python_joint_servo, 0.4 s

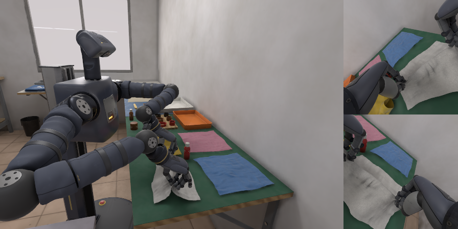R joints 33 78 -37 130 63 -59 32, 451 -274 72, 1 5 -100, 94 33 3, 0, tips 16 32 123, 21 44 123, 4 42 123, -12 47 122, -27 84 110. L joints 91 1 -98 114 53 -100 120, 407 -90 71, 2 -4 -100, -99 -11 -2, 0, tips 14 -40 122, 22 -49 125, 4 -55 121, -13 -47 121, -27 -76 109. Torso joints 604. Base. Camera 449 -821 522, -4 94 -33, 100 5 3
right.servo_j([0.580, 1.356, -0.647, 2.270, 1.094, -1.031, 0.564])
right.gripper.move(0.000)
right.move_thumb(0.016, 0.032, 0.123)
right.move_index(0.021, 0.044, 0.123)
right.move_middle(0.004, 0.042, 0.123)
right.move_ring(-0.012, 0.047, 0.122)
right.move_little(-0.027, 0.084, 0.110)
left.servo_j([1.583, 0.017, -1.710, 1.992, 0.932, -1.742, 2.088])
left.gripper.move(0.000)
left.move_thumb(0.014, -0.040, 0.122)
left.move_index(0.022, -0.049, 0.125)
left.move_middle(0.004, -0.055, 0.121)
left.move_ring(-0.013, -0.047, 0.121)
left.move_little(-0.027, -0.076, 0.109)
torso.move(0.604)
base.move(0.000, 0.000, 0.000)

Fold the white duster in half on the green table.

right.servo_j([0.649, 1.353, -0.603, 2.264, 1.181, -1.090, 0.530])
right.move_thumb(0.021, 0.068, 0.104)
right.move_index(0.017, 0.024, 0.111)
right.move_middle(0.005, 0.036, 0.118)
right.move_little(-0.027, 0.085, 0.110)
left.servo_j([1.629, 0.013, -1.649, 1.994, 0.979, -1.786, 2.058])
left.move_thumb(0.021, -0.074, 0.102)
left.move_index(0.018, -0.023, 0.111)
left.move_middle(0.004, -0.056, 0.121)
left.move_ring(-0.013, -0.048, 0.121)
left.move_little(-0.027, -0.073, 0.109)
